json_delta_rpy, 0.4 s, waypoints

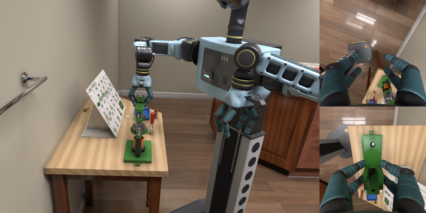R 357 -211 1027, 2 -1 -100, 87 -50 3, 27, tips 18 -21 129, 19 22 130, -19 22 131, -19 -21 130. L 303 278 1115, -1 0 -100, 98 -18 -1, 54, tips 18 35 131, 19 -35 131, -19 -36 131, -19 35 131. Base. Camera 865 711 1455, -51 -77 -39, -85 53 6

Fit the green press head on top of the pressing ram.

{"right": {"position": {"x": 0.2, "y": 0.5, "z": -9.2}, "grip": 0.11, "thumb": {"thumb_x": -0.1, "thumb_y": 26.0, "thumb_z": -12.8}, "index": {"index_x": 0.0, "index_y": -41.1, "index_z": -24.7}, "middle": {"middle_x": 0.0, "middle_y": -41.1, "middle_z": -24.6}, "ring": {"ring_x": 0.0, "ring_y": 39.1, "ring_z": -24.0}}, "left": {"position": {"x": -0.1, "y": 0.2, "z": 0.0}, "index": {"index_x": 0.0, "index_y": 0.0, "index_z": 0.1}, "middle": {"middle_x": 0.0, "middle_y": 0.6, "middle_z": 0.2}, "ring": {"ring_x": 0.0, "ring_y": -0.1, "ring_z": -0.2}}, "base": {"forward": 0.0, "left": -0.1, "turn_left": 0.0}}
